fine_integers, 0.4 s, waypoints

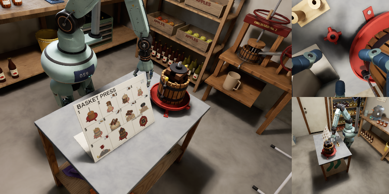R 403 205 898, 13 7 -99, 85 50 15, 68, tips 0 -42 146, 36 21 147, -37 21 147. Base. Camera 960 -598 1634, -41 63 -66, 75 65 15
40289,20455,89817,15128,26532,1901,6819,0,-4175,14641,3638,2091,14680,-3703,2101,14713,0,0,0

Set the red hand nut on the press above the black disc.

38603,19892,79982,15223,27566,-126,6813,0,-4161,14640,3637,2155,14674,-3677,2077,14709,-5,7,0
